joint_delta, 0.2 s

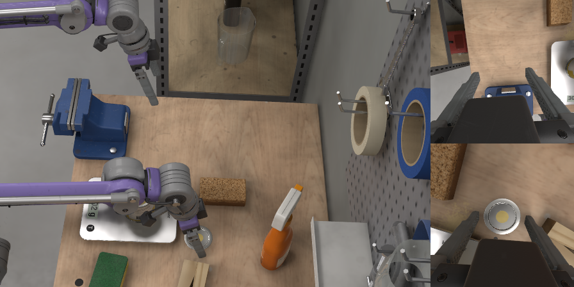R joints -8 48 87 0 69 -7, 686 -71 14, 22 6 -97, 25 -97 0, 80. L joints 6 19 78 2 66 -6, 573 230 179, 26 0 -97, 1 -100 0, 80. Torso joints 270. Camera 671 -820 1396, 3 59 -81, 100 2 5

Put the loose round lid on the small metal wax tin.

R500501503500500500460 L500501499500500500500
